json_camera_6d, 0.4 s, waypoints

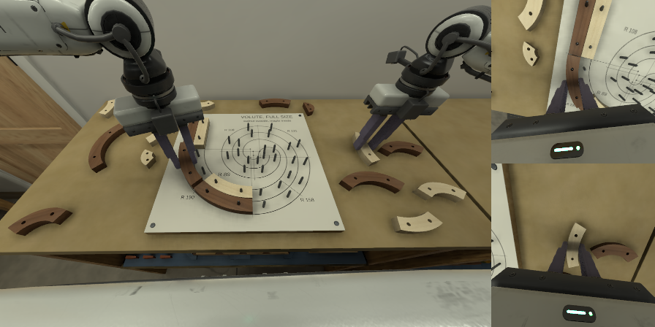R 344 -54 470, 0 60 80, 100 3 -2, 29. L -147 -9 399, -2 61 79, 92 -30 25, 29. Base. Head -2 53. Camera 367, 0 -60 -80
{"right": {"position": [0.344, -0.054, 0.470], "rotation": [0.038, -0.798, 0.601, 0.999, 0.030, -0.023], "gripper": 0.029}, "left": {"position": [-0.147, -0.009, 0.399], "rotation": [-0.386, -0.737, 0.555, 0.922, -0.298, 0.246], "gripper": 0.029}, "base": [0.000, 0.000, 0.000], "head": [-0.035, 0.924]}

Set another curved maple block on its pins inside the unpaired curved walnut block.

{"right": {"position": [0.344, -0.054, 0.471], "rotation": [0.039, -0.796, 0.604, 0.999, 0.032, -0.023], "gripper": 0.016}, "left": {"position": [-0.147, -0.002, 0.409], "rotation": [-0.386, -0.738, 0.554, 0.922, -0.299, 0.245], "gripper": 0.044}, "base": [0.000, 0.000, 0.000], "head": [-0.036, 0.924]}
